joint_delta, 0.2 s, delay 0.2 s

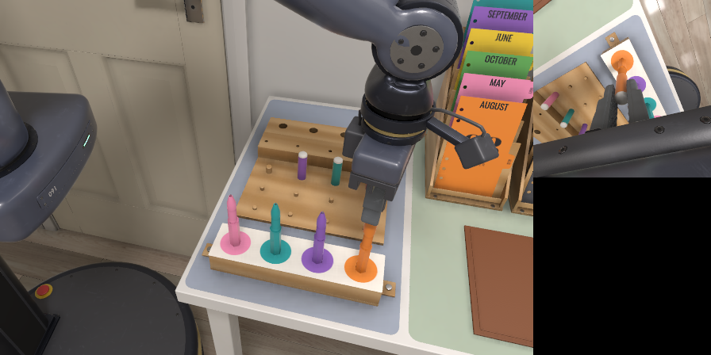R joints 8 54 61 0 64 14, 625 -76 156, 0 0 -100, -37 -93 0, 15. Torso joints 545. Base. Camera 535 -436 537, -8 72 -69, 100 10 -2

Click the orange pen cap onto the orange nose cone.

R500517504499481707486 B500500500
